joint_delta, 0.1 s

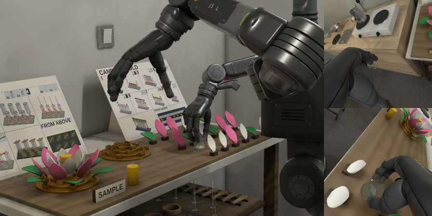R joints 82 67 -94 113 106 -50 -42, 386 -210 60, 0 0 -100, 21 98 0, 36, tips 15 20 124, 24 70 125, 6 71 125, -10 41 60, -21 40 54. L joints 66 119 -29 137 96 -86 57, 242 424 317, 0 0 -100, -87 -50 0, 96, tips 15 12 123, 21 -106 124, 4 -106 125, -13 -107 122, -28 -104 102. Torso joints 317. Base. Camera -321 1409 504, 46 -87 -19, -89 -46 -3

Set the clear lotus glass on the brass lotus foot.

R515504511508508480512485t501510498i499494499m500496499r500500498l500500499
